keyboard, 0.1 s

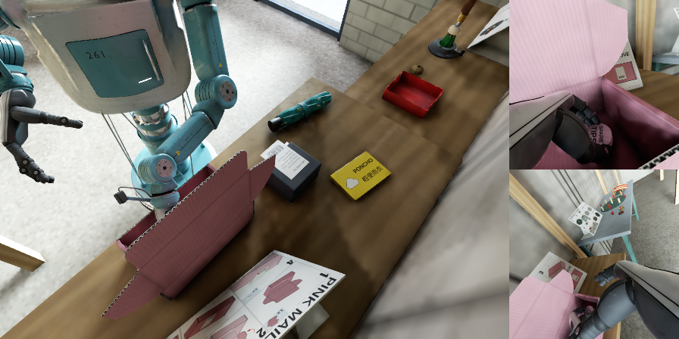R -371 441 322, 86 36 -35, -48 42 -77, 96, tips 15 -12 123, 21 106 124, 4 106 125. L -217 711 192, -28 85 -44, -73 10 67, 42, tips 16 -15 124, 21 -68 125, 4 -75 126. Base. Camera 1516, -1 85 53, 100 1 0

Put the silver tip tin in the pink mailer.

L> f1 x15
